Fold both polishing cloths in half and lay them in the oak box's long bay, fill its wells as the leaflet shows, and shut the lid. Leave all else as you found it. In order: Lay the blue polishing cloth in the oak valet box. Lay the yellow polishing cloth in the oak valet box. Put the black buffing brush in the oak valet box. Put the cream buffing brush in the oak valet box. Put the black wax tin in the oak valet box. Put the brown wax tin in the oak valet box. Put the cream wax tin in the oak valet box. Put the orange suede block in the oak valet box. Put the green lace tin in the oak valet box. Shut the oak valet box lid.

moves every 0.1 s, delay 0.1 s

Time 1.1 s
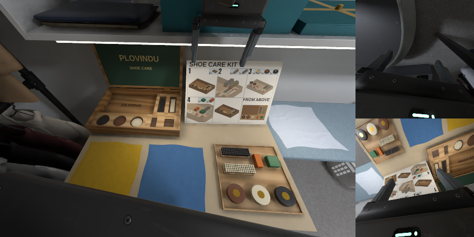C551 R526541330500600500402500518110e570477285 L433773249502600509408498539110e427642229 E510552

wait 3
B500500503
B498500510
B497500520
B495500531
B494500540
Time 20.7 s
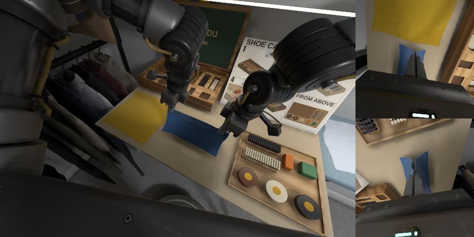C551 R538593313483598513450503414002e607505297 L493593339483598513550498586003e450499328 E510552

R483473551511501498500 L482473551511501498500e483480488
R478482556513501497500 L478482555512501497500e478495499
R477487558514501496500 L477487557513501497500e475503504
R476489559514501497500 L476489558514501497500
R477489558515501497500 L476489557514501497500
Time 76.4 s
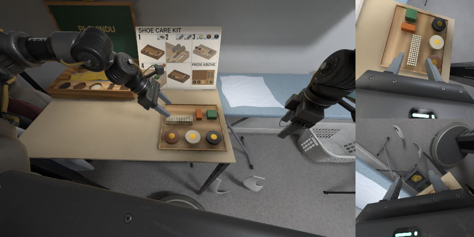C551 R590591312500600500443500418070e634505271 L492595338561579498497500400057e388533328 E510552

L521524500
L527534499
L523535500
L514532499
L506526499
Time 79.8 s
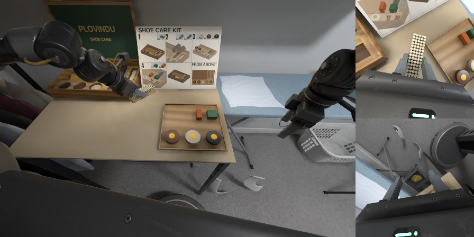C551 R590591312500600500443500418070e634505271 L459594362541581542572500430035e372532316 E510552

L467500523500479501500
L467501523500479501500
L468502523500479501500
L468502523501479500500
L468502524502479500500
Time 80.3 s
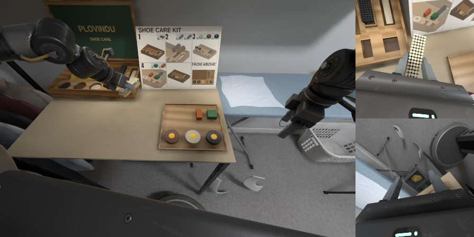C551 R590591312500600500443500418070e634505271 L442595373523582553592500460035e370531314 E510552

L469502528503479500500
L475503539503481500500e512498511
L482505550503484500500
L494506557502490500500
L504507559
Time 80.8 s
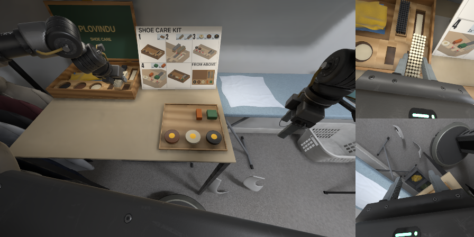C551 R590591312500600500443500418070e634505271 L429596391505580560600500493035e374531318 E510552

L509507560501499500500
L510507558
L509512547
L507515533e524509515
L504512516e513505508
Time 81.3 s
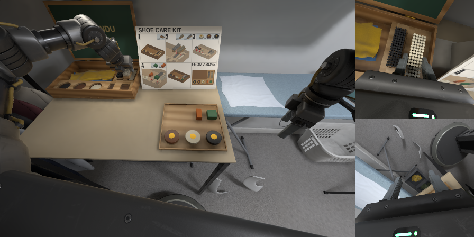C552 R590591311500600500443500418070e634505271 L431600418502579561600500497035e391535330 E510552

L502504506
hold
hold
hold
hold
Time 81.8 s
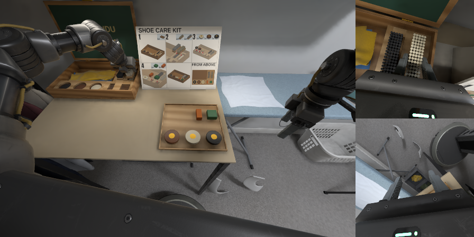C551 R590591312500600500443500418070e634505272 L432604423502579561600500497035e394537332 E510552

L501500500505500500500
L501500500509500500500
L500502500508500500500
L500503499505500499500
L500504499
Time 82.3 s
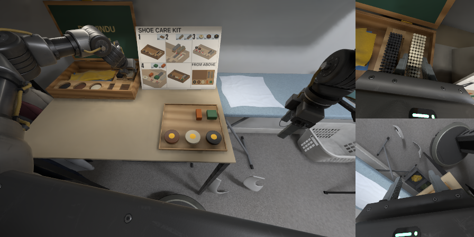C551 R590591312500600500443500418070e634505271 L433604423502574568600500497035e391539331 E510552

L500504498499500500500
L500504498496500500500
L501504499495500500500
L500504501494500500500
L500504501494500501500
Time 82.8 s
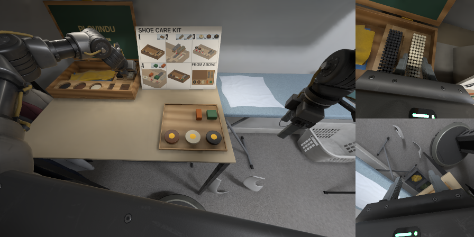C551 R590591312500600500443500418070e634505271 L433606422502575566600500497035e391539331 E510552

L500502501
hold
hold
hold
L500500500500500500510
L500500500500500500508
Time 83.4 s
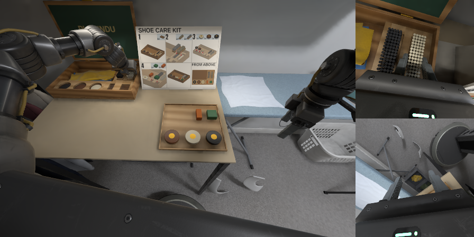C551 R590591312500600500443500418070e634505271 L433607423502579562600500497035e394539333 E510552

hold
hold
L500491496
L499476491
L500469478
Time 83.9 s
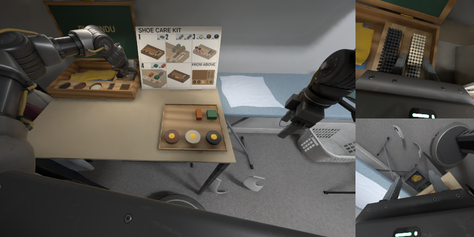C552 R590591312500600500443500418070e634505271 L433607422502579562600500497043e394539332 E510552

L501475461
L502485448
L501492442e473490480
L504497441499501500500e478490482
L510498441498503501500
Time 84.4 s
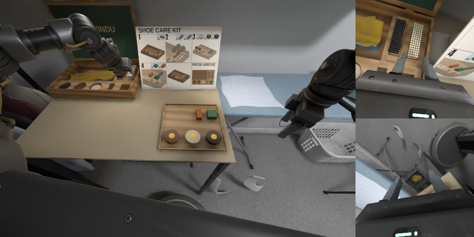C551 R590591312500600500443500418070e634505271 L433596403502578562600500497043e383532325 E510552

L520499443496506502505
L531499448495510503500e510481502
L541500454494513504509e521475508
L547501459493515505500e532470512
L550502462493517505504e537471513
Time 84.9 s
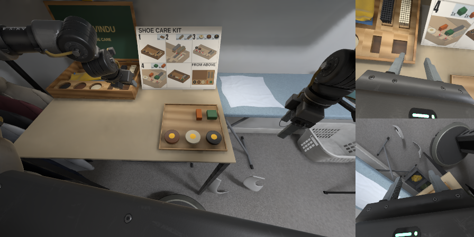C551 R590591312500600500443500418070e634505271 L444596377506581558599503484052e383525323 E510552

L551502464493517505500e540475514
L552502463493518504504e540482514
L552502463493518503500e541486513
L551501463494518503504e540489512
L551501463495518502500e542491511
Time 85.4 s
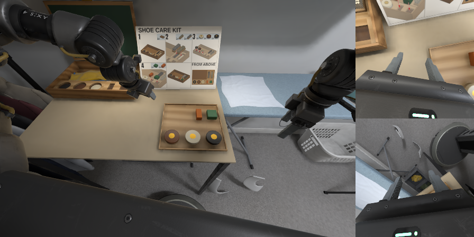C551 R590591312500600500443500418070e634505271 L469596358515588546590507456060e402513329 E510552

L552502463495519502505
L551501464496519501500
L551501464496519501504
L551501463496518500500
L551501463497518499504e543498503
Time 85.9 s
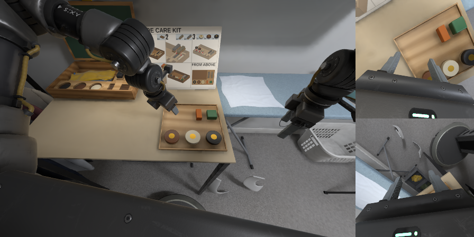C551 R590591312500600500443500418070e634505271 L494597340524591533571506430073e423510334 E510552

L551500463497519499500e543498501
L550500464498519499504e542500500
L550500464498519498500e542504499
L548501466498517497503e538506498
L542500470499515497500
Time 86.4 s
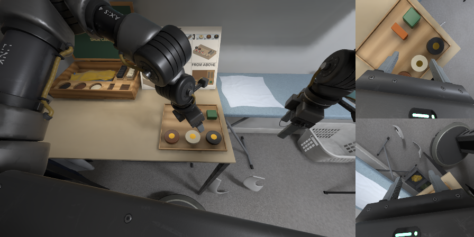C551 R590591312500600500443500418070e634505272 L519597322534592520546502411081e445510334 E510552

L530500478499511498500
L514499489500506499500
hold
hold
hold
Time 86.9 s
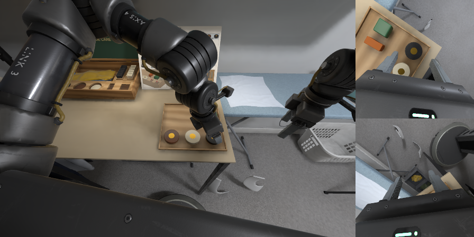C551 R590591312500600500443500418070e634505271 L531597313538591513531501405084e456511333 E510552

L505511502
L510522504
L512531506
L510531506
L506528504
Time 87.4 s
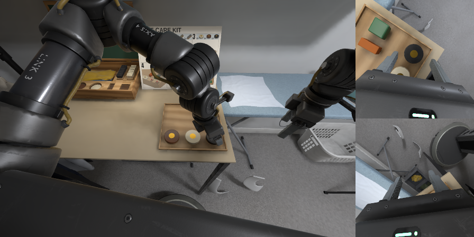C551 R590591312500600500443500418070e634505271 L534604314538591513531500405084e459518335 E510552

L502522501
L500512500
hold
L500500500
L500500500500500500468
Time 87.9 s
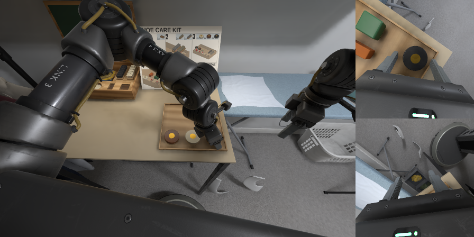C551 R590591312500600500443500418070e634505271 L536613315539591513531500405084e462526337 E510552

hold
hold
hold
hold
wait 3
L493482503500498500500
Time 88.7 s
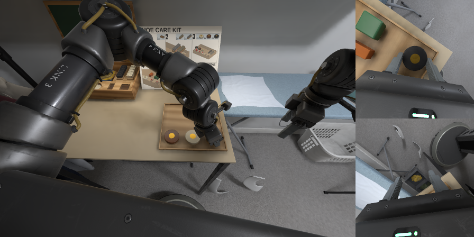C551 R590591312500600500443500418070e634505271 L536613315538591513531500405060e462526337 E510552

L484465506500496500500
L472456511500492500500e467461495
L461462514499490501500e460465494
L451474519499487501500e453475496
L445487522499485502500e450485498
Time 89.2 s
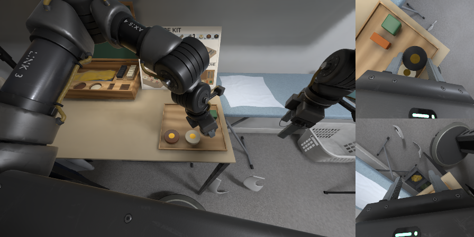C551 R590591312500600500443500418070e634505272 L526599319537591516540500408060e450513335 E510552

L442496523499484502500e448494499
L441498524499484502500e446497497
L441498523499484501500e445499494
L441497523499484501500e445499490
L440498523500484501500
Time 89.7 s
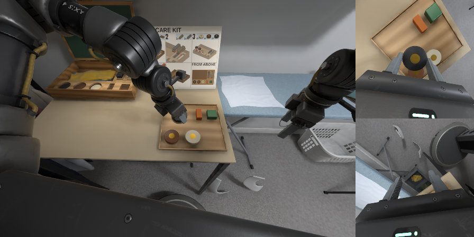C552 R590591311500600500443500418070e634505271 L498595331530592523562500422060e424509333 E510552

L441498524500484501500
L442497524501484500500
L442497524501484500500
L441497523501484500500e450508476
L441498523501484500500e453508474
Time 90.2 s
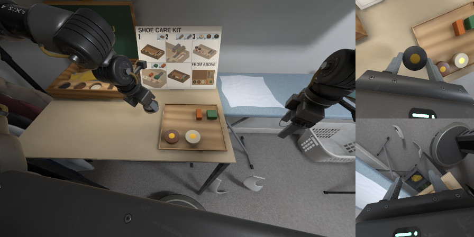C551 R590591312500600500443500418070e634505271 L469594342523592531581500442060e396513326 E510552

L441497523501484500500
L442498523500484500500
L441499524500483500500
L441500524500484500500e470508473
L442500523500484501500e475504475
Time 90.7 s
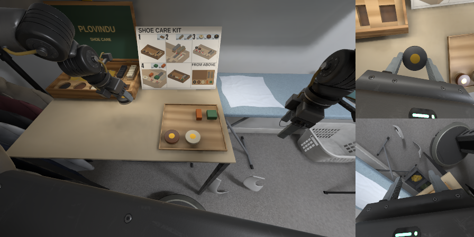C551 R590591312500600500443500418070e634505271 L440593354514592536594499466060e374520313 E510552

L442499523499484501500e479505478
L441499523499483501500e481511482
L441501524499484501500e484511485
L441501524500484501500e488510488
L442501524500484501500e491508491
